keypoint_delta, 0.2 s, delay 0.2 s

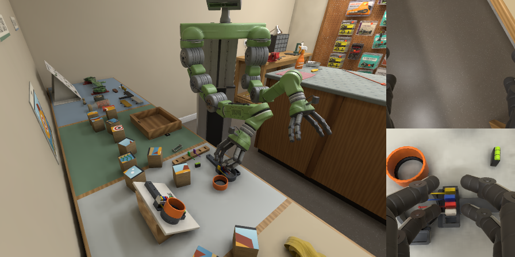R 119 506 600, -61 71 -36, -51 0 86, 22, tips 18 -19 147, 18 19 147, -18 20 147, -18 -20 146. L 475 409 649, 19 71 -68, -96 0 -27, 126, tips 18 74 147, 18 -74 147, -18 -74 147, -18 74 147. Base. Camera 1430, 0 50 87, 100 0 0

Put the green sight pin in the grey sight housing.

R450466529507499491499499497t500500500i500500500m500500500r500500500 L500500500 B500500500
